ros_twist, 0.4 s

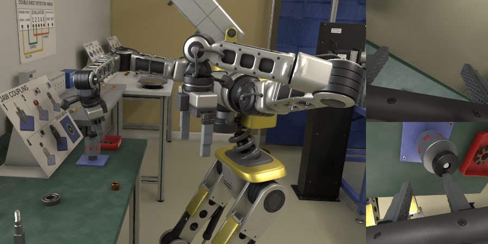R 423 -183 909, -24 -24 -94, 9 -97 23, 46. L 293 348 1043, 0 0 -100, 0 100 0, 110. Base. Camera 622 1091 1322, -36 -89 -28, -93 36 5

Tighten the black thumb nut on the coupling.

right_twist: {linear: {x: 0.052, y: -0.011, z: -0.003}, angular: {x: 0.00, y: 0.00, z: 0.00}}
right_gripper: {position: 0.046}
left_twist: {linear: {x: 0.000, y: 0.000, z: 0.000}, angular: {x: 0.00, y: 0.00, z: 0.00}}
left_gripper: {position: 0.110}
cmd_vel: {linear: {x: 0.000, y: 0.000}, angular: {z: 0.000}}
